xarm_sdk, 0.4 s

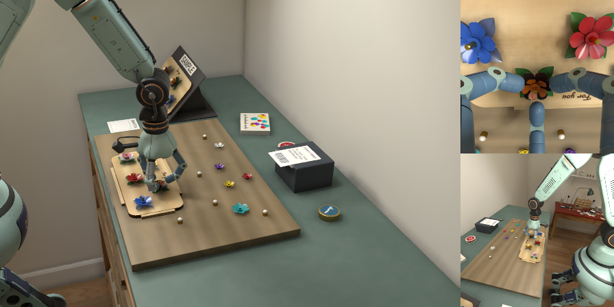R 389 -96 45, 0 0 -100, 54 84 0, 31, tips 0 -24 133, 20 11 132, -20 11 132. Base. Camera 172 -1209 761, 30 82 -49, 94 -33 1
arm.set_servo_cartesian([389.3, -95.8, 45.5, 179.9, -0.2, 147.6])
arm.set_gripper_position(183)
arm.move_thumb(0.0, -23.7, 132.6)
arm.move_index(20.1, 11.3, 132.3)
arm.move_middle(-20.1, 11.2, 132.4)
base.move(0.0, 0.0, 0.0)

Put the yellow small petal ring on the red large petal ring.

arm.set_servo_cartesian([407.3, -99.5, 74.8, 179.9, -0.3, 149.1])
arm.set_gripper_position(198)
arm.move_thumb(0.0, -24.7, 132.6)
arm.move_index(21.2, 12.4, 132.3)
arm.move_middle(-21.2, 12.2, 132.4)
base.move(0.1, 0.0, 0.0)
